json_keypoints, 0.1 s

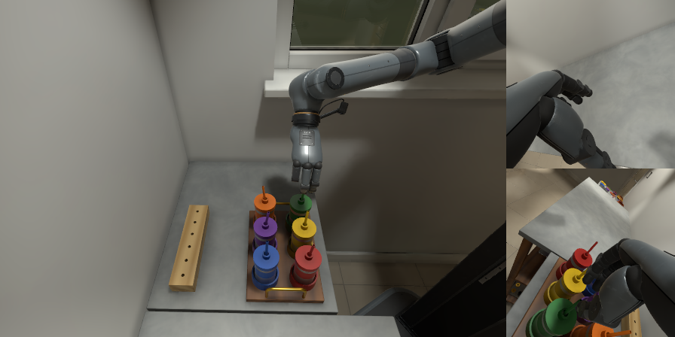R 330 -403 221, 4 6 -100, 57 82 7, 24, tips 17 26 123, 25 67 125, 6 67 125, -13 40 67. L 430 84 303, 0 0 -100, -100 0 0, 96, tips 17 13 122, 29 -106 123, 6 -107 125, -18 -107 121. Base. Camera 661 -81 686, -35 -64 -69, -87 49 -1
{"right": {"points": [324.8, -410.4, 340.9, 316.8, -421.5, 219.6, 342.4, -385.3, 222.8], "thumb": [16.7, 26.3, 123.3], "index": [25.3, 67.1, 124.7], "middle": [5.6, 67.3, 124.5], "ring": [-13.1, 40.4, 66.7]}, "left": {"points": [429.5, 84.4, 422.8, 371.5, 84.5, 302.8, 487.5, 84.5, 302.8], "thumb": [16.8, 12.6, 122.0], "index": [29.1, -106.0, 123.5], "middle": [5.6, -106.9, 124.6], "ring": [-18.0, -107.0, 121.0]}, "base": [0.0, 0.0, 0.000]}

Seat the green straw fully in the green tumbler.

{"right": {"points": [324.4, -411.2, 336.4, 317.0, -421.6, 215.1, 341.7, -386.6, 218.2], "thumb": [16.7, 28.8, 123.3], "index": [25.3, 64.6, 124.7], "middle": [5.6, 64.8, 124.5], "ring": [-13.2, 40.4, 66.4]}, "left": {"points": [429.9, 84.4, 422.7, 371.8, 84.4, 302.7, 487.8, 84.4, 302.6]}, "base": [0.1, 0.0, 0.000]}
